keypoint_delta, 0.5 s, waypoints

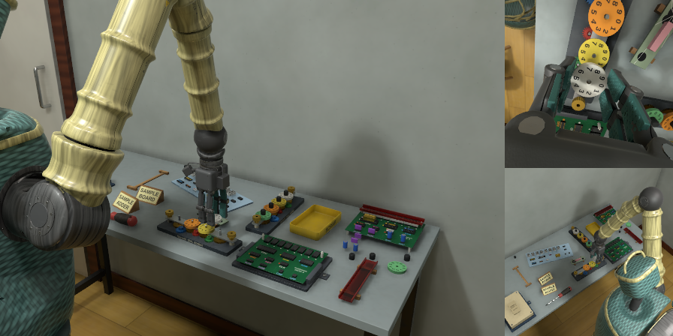R -113 624 1187, -1 100 2, 56 -1 83, 44. Base. Camera 715, 0 38 93, 100 0 0

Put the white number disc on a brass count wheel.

R519515487507499502497499495 B500500500
